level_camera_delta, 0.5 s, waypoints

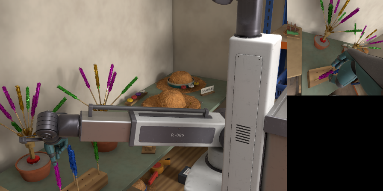R -361 681 1027, -1 100 0, -17 0 99, 24, tips 15 28 122, 24 67 123, 6 67 123, -9 31 79, -18 32 70. Base. Camera 1696, -2 40 92, 100 5 0

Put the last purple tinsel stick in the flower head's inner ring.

R500519500500500500499t500502500i500499500m500500500r500500499l500500500 B500500500
